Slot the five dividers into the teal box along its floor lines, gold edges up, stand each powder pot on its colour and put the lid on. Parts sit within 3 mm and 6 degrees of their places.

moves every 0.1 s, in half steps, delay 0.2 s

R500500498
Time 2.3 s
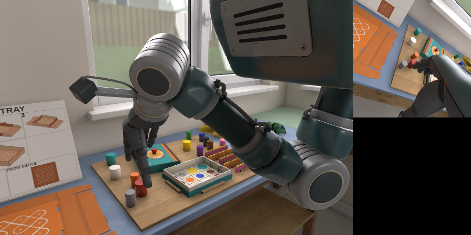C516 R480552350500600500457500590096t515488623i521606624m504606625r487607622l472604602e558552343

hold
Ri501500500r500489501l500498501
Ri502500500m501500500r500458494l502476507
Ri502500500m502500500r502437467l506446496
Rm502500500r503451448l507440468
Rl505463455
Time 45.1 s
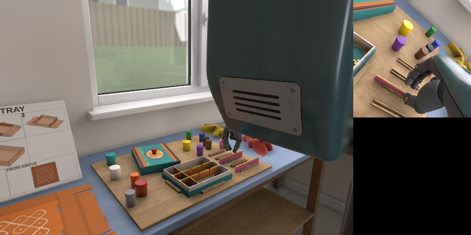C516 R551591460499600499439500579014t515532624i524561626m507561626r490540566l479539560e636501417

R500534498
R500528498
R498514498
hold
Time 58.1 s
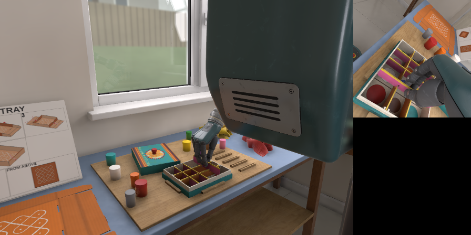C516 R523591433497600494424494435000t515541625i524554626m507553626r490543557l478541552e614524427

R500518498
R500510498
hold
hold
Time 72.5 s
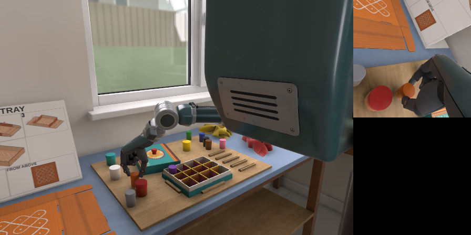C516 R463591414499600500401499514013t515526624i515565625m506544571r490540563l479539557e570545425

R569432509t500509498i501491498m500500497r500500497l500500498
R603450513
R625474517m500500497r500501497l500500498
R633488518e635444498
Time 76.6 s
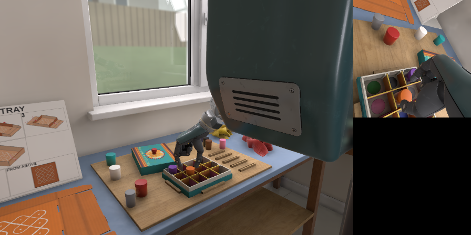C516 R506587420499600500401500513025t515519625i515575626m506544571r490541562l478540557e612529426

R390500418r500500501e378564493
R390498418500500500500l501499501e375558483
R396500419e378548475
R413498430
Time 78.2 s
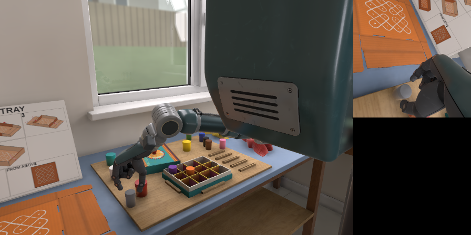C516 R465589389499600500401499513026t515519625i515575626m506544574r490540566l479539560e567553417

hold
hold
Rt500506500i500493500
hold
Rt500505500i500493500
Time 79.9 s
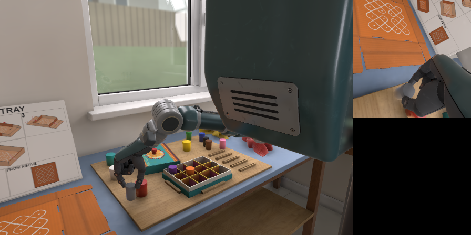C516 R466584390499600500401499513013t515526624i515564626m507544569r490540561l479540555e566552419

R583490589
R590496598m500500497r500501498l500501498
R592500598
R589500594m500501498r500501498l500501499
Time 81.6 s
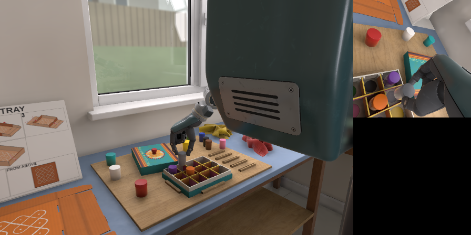C516 R502582432499600500401499513014t515526625i515564625m507545563r489543556l478542551e609529428

R498540500
R498528498
R500516496
R500506496
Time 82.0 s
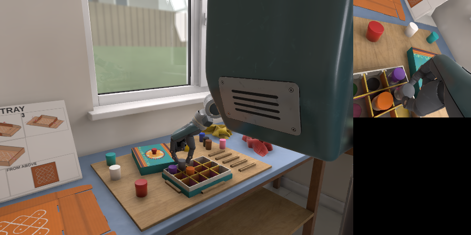C516 R501590432498600500401498514014t515526625i515564625m507545563r489543556l478542551e608532426

hold
hold
Rt501505499i501495499
R500500498500498498500t500499500i500499500
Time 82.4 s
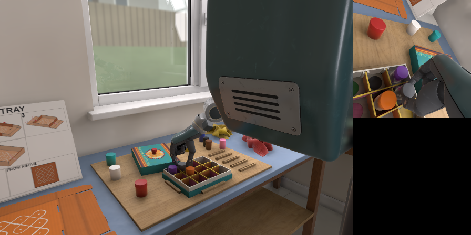C516 R501592431498600500401498514014t515526625i515564625m507545563r489543556l478542551e608533425

Ri500501500
Rt500498500i500501500
Rt500498500i500502500
R500498498t500497500i500503500
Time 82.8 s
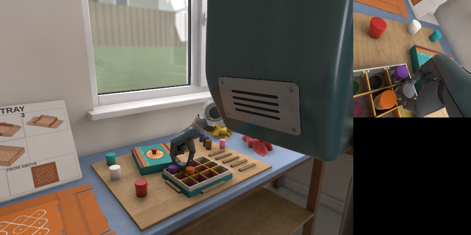C516 R501592431499600500401499513016t515524625i515566626m507545563r489543556l478542551e608533426

R500486500t500493500i500509500m500498503r500498504l501498502
R503474506t500496500m500498507r500499503l500499503
R517470530m500498507r500498507l501498505
R532474556500502500500m499500506r500500504
R549484588m499501504r500500504
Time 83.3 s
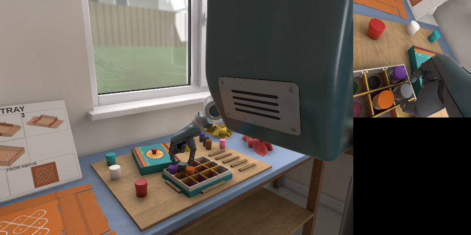C516 R502589432499600500401499513025t515519625i515574626m507543567r490542558l478541553e608531426

R559494607m500501503r500500502l500500502
R566498618r500500502
R566498618m500500501r500500502l500500502
R566498618502500498500
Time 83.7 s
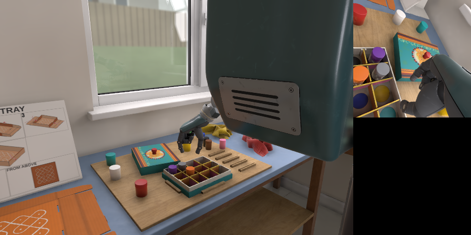C516 R511586449499600500401499514026t515518625i515575626m506543573r490541563l478540557e614523427

R564498615r500499501e491490511
R559498605l501500501
R551498592r500499501
R534500558
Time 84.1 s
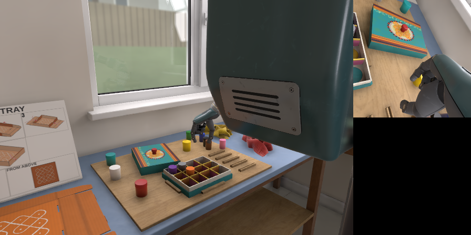C516 R524587475500600500401500514026t515518625i515575626m506543574r490541565l478539559e615520429

R517498528
R505498507
hold
hold
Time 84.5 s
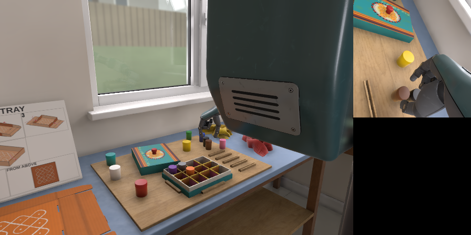C516 R532587489500600499401500513026t515518625i515575626m506543574r490540566l479539560e611521430

hold
R498504498498500500500
R498510498498498500500
R498522498
R498532498
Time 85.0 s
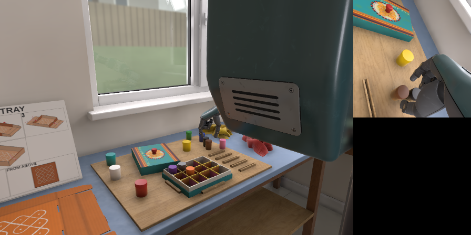C516 R532587489500600499401500513026t515518625i515575626m506543574r490540566l479539560e611521431

R498526496
R500514498
hold
hold
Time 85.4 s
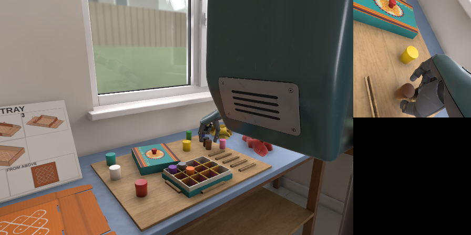C516 R531593490500600499401500513026t515518625i515575626m506543574r490540566l479539560e609524430

R498498496
hold
Rt500503500i500496500
Rt500506500i500493500
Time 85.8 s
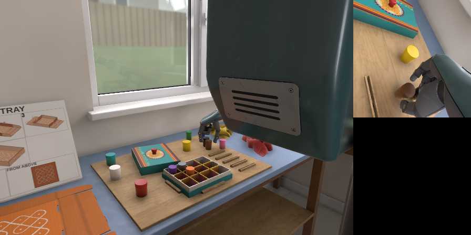C516 R531593489500600499401500513026t515518625i515575626m506543574r490540566l479539560e608524430

hold
R500498498t500505500i500493500
Rt500505500i500493500
Rt500505500i500493500
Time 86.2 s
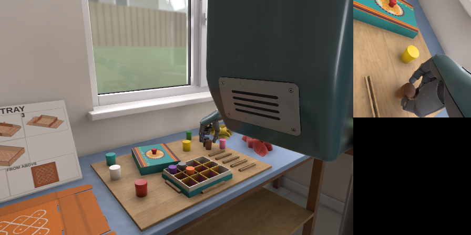C516 R531593489500600499401500513018t515524625i515569626m506543574r490540566l479539560e608524430

Rt500502499i500496499
Rt501506498i501492497m500500499r500500499l500500499
R500496496t501510498i502490497m500500497r500500497l500500497
R498486496t501510498l501500497
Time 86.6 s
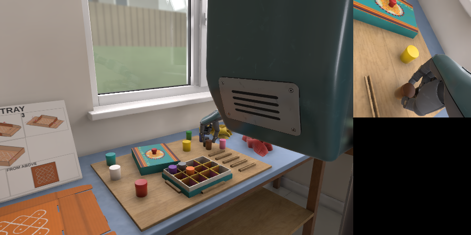C516 R531593490500600499401500513014t515525625i515565626m506543574r490540566l479539560e608524430

R499472492i501492498m500500497r500500497
R497450470m500500497r500500497l501501498
R494438441m500500497l500500498
R490452404m500500497r500500497l500500498
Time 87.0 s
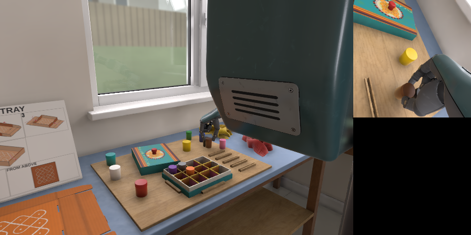C516 R531589489500600499401500513013t515526624i516565626m506544570r490540563l479539557e609523430

R487476378m500500497l500500498
R486494364498500500500i501491498m500500497r500501497l500501498
R484498362
R484500364m500500497r500501498l500501498
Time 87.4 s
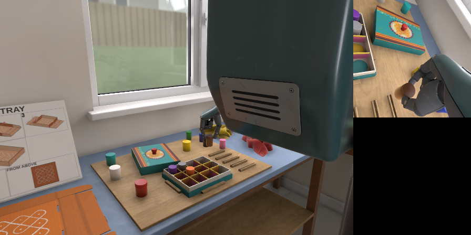C516 R530581468500600499401500513013t515526624i515565626m506544566r490540560l479540554e621515426

R485500376
R490500406
R492500439m500501499r500501499l500501499
R495498471
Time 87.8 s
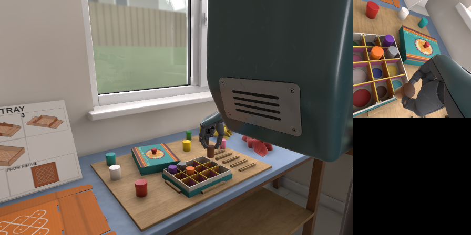C516 R528581444500600499401500513013t515526624i515565626m506544563r490541557l478541552e629510422

R497500490
Rr499501499
hold
R500498496
hold
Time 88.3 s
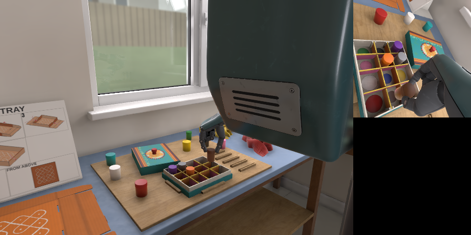C516 R527581437500600499401500513014t515526624i515565626m506545562r490542556l478542551e629510421

hold
R500502498
R500508498e500494502
R498522498502500500500
R498534498
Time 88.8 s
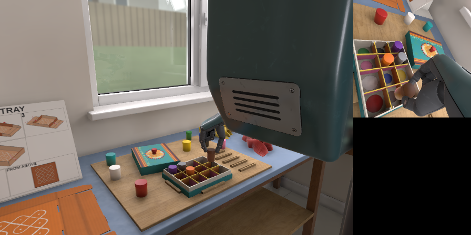C516 R528581436500600499401500513014t515526624i515565626m506545562r489542556l478542551e630510421

R498542496
R500538496
R500528496
R500516498
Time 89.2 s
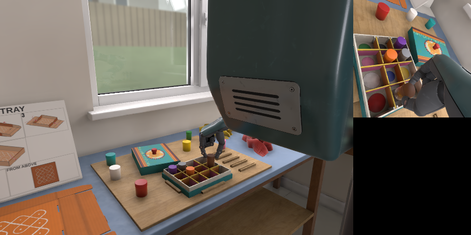C516 R527588436500600499401500513014t515526624i515565626m506545562r489542556l478542551e628512422

hold
hold
hold
Rt500505499i501495499
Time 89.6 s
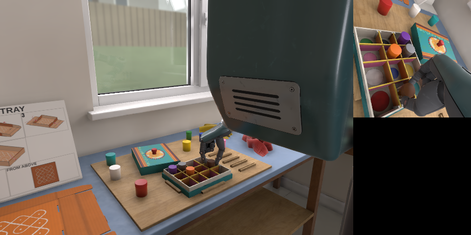C516 R528592436500600499401500513014t515526624i515565626m506545562r489542556l478542551e628514421

R498498498500502500500t499500500i500499500
Rt500499500i500501500
Rt500498500i500502500
Rt501498500i500502500
R500498496t500497500i500503500
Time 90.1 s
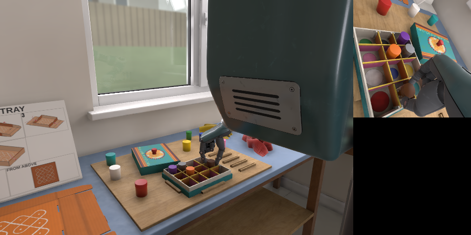C516 R528592436500600499401500514015t515525625i515565626m506545562r489542556l478542551e628514421

R500486498t500493500i500509500m500499504r500500503l501498502
R503474506500498500500t500495500i500507500m500498507r500499504l500499503
R513468532t500498500m500499509r500498507l501498505
R524472561i500501499
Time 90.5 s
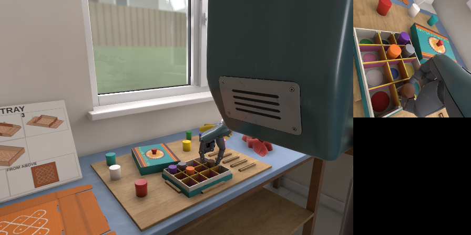C516 R528591436500600499401500514022t515521625i515570626m506544563r489542557l478542551e628514421

R536482594m500501504r500500504l500500502
R544492615r500500502l500500502
R549498624502502500500m500500502r500500502
R549498624
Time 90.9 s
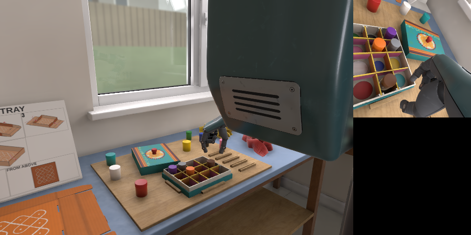C516 R532586449500600499401500513026t515519625i515575625m506543572r490541563l478540556e629509422

R549500622r500500501l501500501
R546498617l501500501
R538498595
R527498567r500500501l500499501
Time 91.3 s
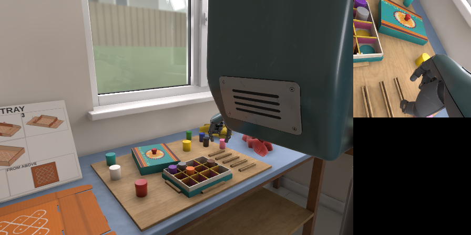C516 R542586476499600499401500514026t515519625i515575625m506543574r490541565l478540558e625512424

R515500534
R505498511
hold
hold
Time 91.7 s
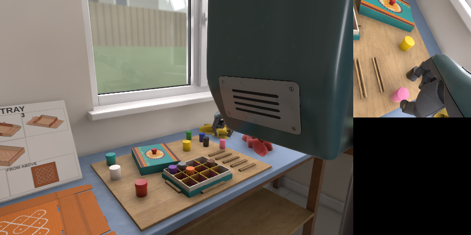C516 R547586491499600499401499513026t515519625i515575625m506543574r490540566l478539559e619517427

hold
R500504498498500500500
R500512498
R500524500498500500500
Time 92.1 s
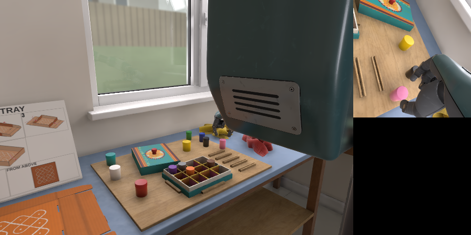C516 R548586492500600499401500513026t515519625i515575625m506543574r490540566l478539559e619516427

R500532498
R500528498
R500516498
hold
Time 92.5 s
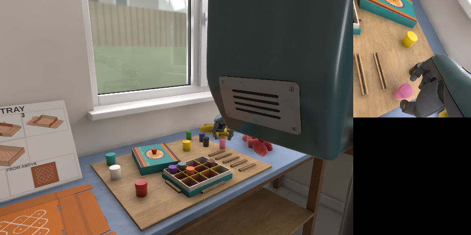C516 R548592492500600498401500513026t515519625i515575625m506543574r490540566l478539559e617519428

hold
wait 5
R498496496t500506500i500496500
hold
R500498496t500505500i500496500
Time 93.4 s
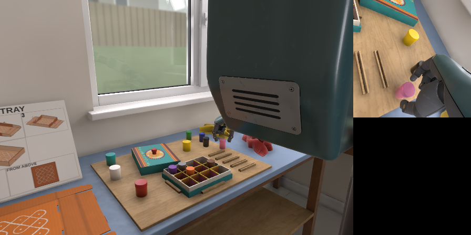C516 R548593492500600498401500513025t515519625i515575625m506543574r490540566l478539559e616520428

Rt500505500i500496500
Rt500505500i500496500
Rt500505500i500496500
Rt500502500i500496500
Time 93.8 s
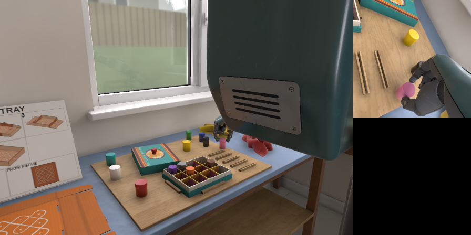C516 R548593492500600498401500513015t515526625i515570625m506543574r490540566l478539559e616520428

Rt500504499i500497499r500500499
Rt501508497i501493498m500500497r500500497l501501498
Rt501509497i501493498
R498492498i501492499m500500497r500500497l501501497
R498480496i501492498m500500497r500500497e504488504
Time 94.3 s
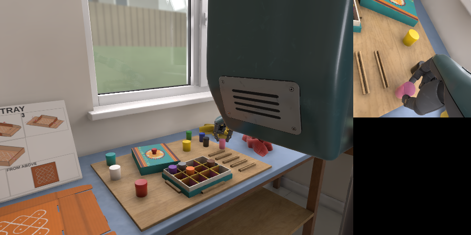C516 R548593492500600498401500513012t515529624i515568625m507543574r490540565l478539559e616520428

R494458483m500500497l501500498e516474502
R484432464m500500497r500500497l500500498
R471428435
R458446403m500500497r500501497l500500498
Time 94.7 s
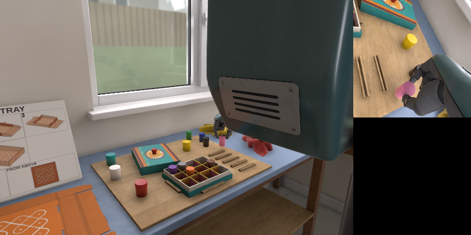C516 R547588490500600498401500513012t515529624i515568625m507543569r490540561l479540555e618517428

R448472380
R443490373498498500500m500500497r500501497l500501498
R441498371
R443500371
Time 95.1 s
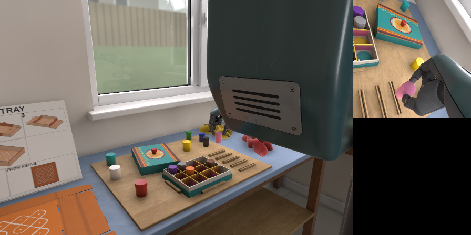C516 R539578469500600498401500514012t515529624i515568625m507543566r490541558l479540553e627508424

R445500370m500501498r500501499l500501499
R443498369
R443500371498498502500
R445500374
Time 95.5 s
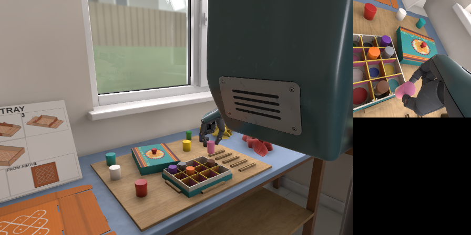C516 R528578443500600498401500513012t515529624i515568625m507544563r490542557l478541551e629508422

R453508388e471546507
R463516414e471546505
R476518445e478534502
R489512473
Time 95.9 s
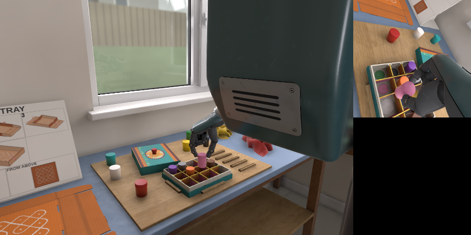C516 R519578420499600498401500512012t515529624i515568625m507544563r490542556l478542551e624516423

hold
hold
R500500498
hold
hold
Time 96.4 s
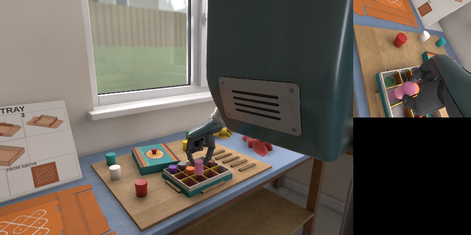C516 R516581413499600498401500513012t515529624i515568625m507544563r490542556l478542551e621521424

hold
R500502498
R500508498502502500500
R500522498
R500534496502502502500
R500540498
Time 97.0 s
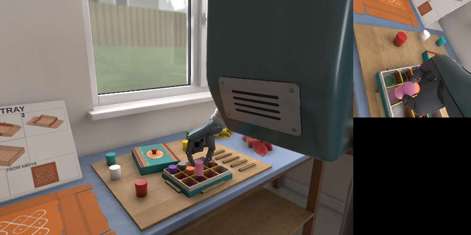C516 R516582413499600498401499513012t515529624i515568625m507544563r490542556l478542551e622521423

R500540496
R498530498
R498518496
R500508498
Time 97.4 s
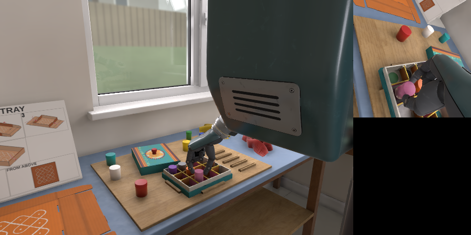C516 R516590413498600499401498514012t515529624i515568625m507544563r490542556l478542551e621525422

R500502498
hold
hold
hold
hold
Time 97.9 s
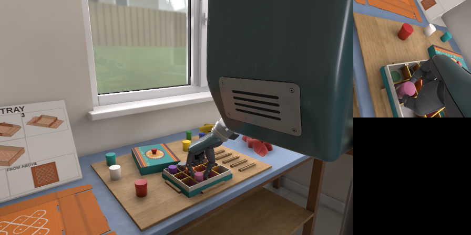C516 R516592413498600499401498514012t515529624i515568625m507544563r490542556l478542551e621526421

hold
R500502498
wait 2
Rt500506499i501494499
Rt500502500i500498500
Rt500499500i500501500
R498500498500498498500t500499500i500501500
Rt500498500i500502500
R498498498500500500500t500498500i500502500
R500486500t500493500i500505500m500500502r500499501l500499501
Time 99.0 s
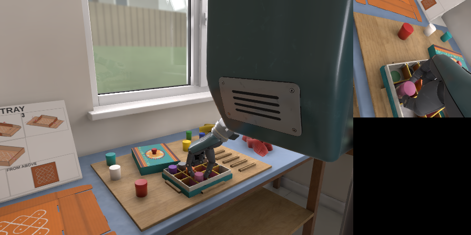C516 R516592413499600499401499513015t515528624i515569625m507544563r490542556l478542551e621526421

R501474506t500493500i500504500m500499506r500499504l500500503
R505462531m500500507l501498505
R510460559500502500500t500497500m500500506r500499507l501499503
R518472594m500500506r500499505l501498503
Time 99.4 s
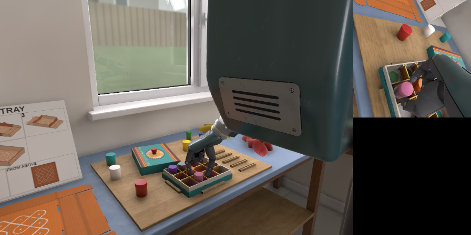C516 R516590414498600499401499513022t515522624i515574625m507544565r490541558l478541552e621525422

R522490619r500499504l501499503
R524498631r500500502
R524498633502500500500l500500502
R524498631
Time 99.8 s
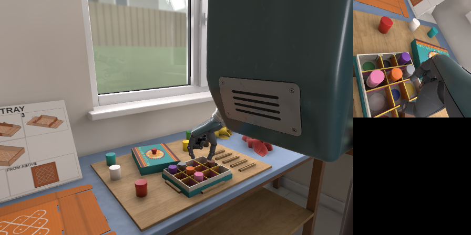C516 R519585433499600498401499514025t515519624i515574625m507544573r490540565l479539557e623516424

R522498631502500498500l500500501
R524498631
R524500631
R525500629
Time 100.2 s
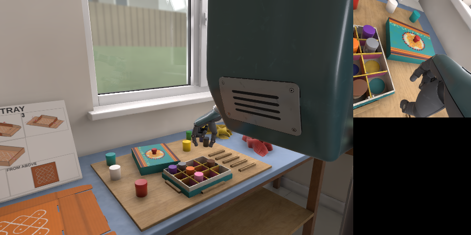C516 R523585458499600499401499514025t515519624i515574625m507544574r490540566l479539559e620515427

R523500621
R520504597
R515508568
R509508533
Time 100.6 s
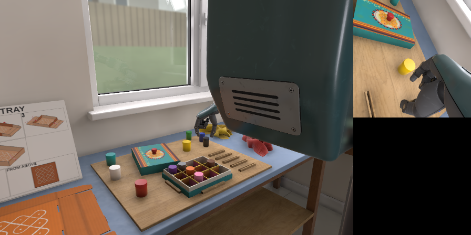C516 R527585486499600498401500513025t515519624i515574625m507544574r490540566l479539559e609520432

R503502510502502498500
hold
hold
hold
